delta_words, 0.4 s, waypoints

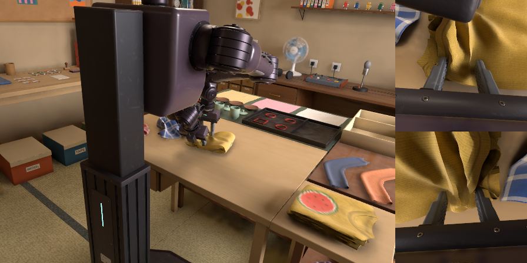R 77 530 1238, 7 98 17, -93 0 38, 42. L 38 529 1126, 25 77 59, 92 -1 -38, 42. Base. Camera 1332, 2 39 92, 100 -6 0

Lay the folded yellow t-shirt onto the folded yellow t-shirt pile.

R down 5 near 1 tipaway 0 close 5 L left 1 down 4 away 1 tipaway 0 close 6 B500500500
